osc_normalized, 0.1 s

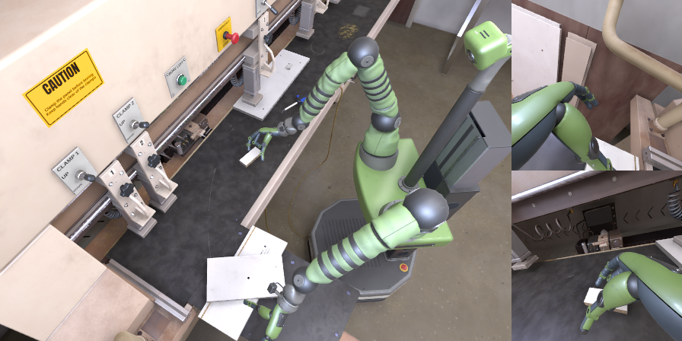R 633 -180 75, 49 49 -72, 71 -70 0, 44, tips 15 -1 145, 15 83 144, 6 34 81. L 705 547 163, 72 -11 -69, -4 -99 12, 116, tips 15 25 142, 23 -106 144, 6 -107 143. Camera 672 723 1278, -2 -56 -83, -100 6 -1

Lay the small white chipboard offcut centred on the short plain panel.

[0.022, -0.030, -0.029, 0.000, 0.000, 0.000, 0.25, 0.000, 0.000, 0.000, 0.000, 0.000, 0.000, 0.000, 0.000, 0.000, 0.002, -0.001, 0.000, 0.000, 0.000, 0.000, -0.97, 0.000, 0.000, 0.000, 0.000, 0.000, 0.000, 0.000, 0.000, 0.000]
